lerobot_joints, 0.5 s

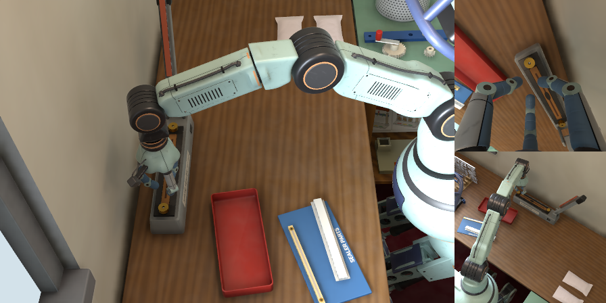R joints -16 40 53 -3 77 71, 597 172 144, 0 0 -100, 59 -81 0, 30, tips 0 -23 147, 20 11 147, -20 12 146. Torso joints 165. Base. Camera 287 1017 1317, 12 -62 -77, -99 -9 -8
{"j1.pos": -16.2, "j2.pos": 40.0, "j3.pos": 52.8, "j4.pos": -2.9, "j5.pos": 76.6, "j6.pos": 70.5, "grip.pos": 21, "thumb_x.pos": 0.0, "thumb_y.pos": -23.4, "thumb_z.pos": 146.6, "index_x.pos": 19.7, "index_y.pos": 11.3, "index_z.pos": 146.6, "middle_x.pos": -20.0, "middle_y.pos": 11.9, "middle_z.pos": 146.1, "t1.pos": 164.9, "forward.pos": 0.0, "left.pos": 0.0, "turn_left.pos": 0.0}

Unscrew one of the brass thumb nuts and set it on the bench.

{"j1.pos": -18.1, "j2.pos": 44.1, "j3.pos": 47.6, "j4.pos": -3.5, "j5.pos": 77.6, "j6.pos": 110.2, "grip.pos": 22, "thumb_x.pos": 0.0, "thumb_y.pos": -23.4, "thumb_z.pos": 146.7, "index_x.pos": 20.2, "index_y.pos": 11.5, "index_z.pos": 146.8, "middle_x.pos": -20.4, "middle_y.pos": 12.3, "middle_z.pos": 146.3, "t1.pos": 164.9, "forward.pos": 0.0, "left.pos": 0.0, "turn_left.pos": 0.0}
